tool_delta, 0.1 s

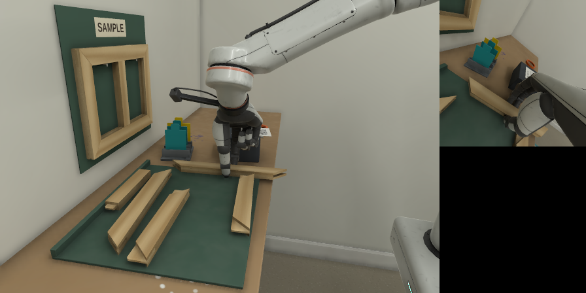R 26 319 722, 1 100 2, 18 -2 98, 29, tips 21 42 176, 34 92 178, 9 93 177, -14 60 79, -31 59 72. Base. Camera 1148, 1 35 94, 100 -2 0

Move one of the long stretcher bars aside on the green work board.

R500500501500500500502t500499500i500502500m500501500r500500500l501500500
